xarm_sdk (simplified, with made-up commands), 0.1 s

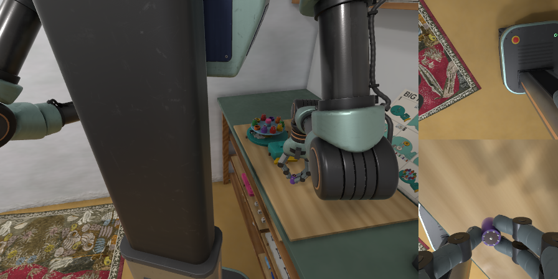R 241 -276 90, 0 0 -100, -16 -99 0, 9, tips 0 -13 145, 12 13 147, -12 12 146. L 159 282 110, 0 0 -100, -17 -99 0, 126, tips 0 75 145, 12 -74 147, -12 -74 147. Base. Camera -372 -173 608, 81 24 -54, 26 -97 -4
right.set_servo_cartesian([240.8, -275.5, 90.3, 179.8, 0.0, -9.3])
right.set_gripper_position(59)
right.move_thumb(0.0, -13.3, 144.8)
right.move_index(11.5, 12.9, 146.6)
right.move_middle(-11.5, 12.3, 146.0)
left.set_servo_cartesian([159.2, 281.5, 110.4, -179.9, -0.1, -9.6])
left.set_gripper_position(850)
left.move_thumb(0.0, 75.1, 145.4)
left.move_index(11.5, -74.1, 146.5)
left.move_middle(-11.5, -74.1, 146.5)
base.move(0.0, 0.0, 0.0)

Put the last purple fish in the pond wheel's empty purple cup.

right.set_servo_cartesian([294.5, -279.0, 100.3, 179.8, 0.2, -1.2])
right.set_gripper_position(0)
right.move_thumb(0.0, -8.1, 142.7)
right.move_index(11.5, 7.7, 144.6)
right.move_middle(-11.5, 9.2, 145.0)
left.set_servo_cartesian([158.7, 281.6, 110.4, -179.9, -0.2, -9.6])
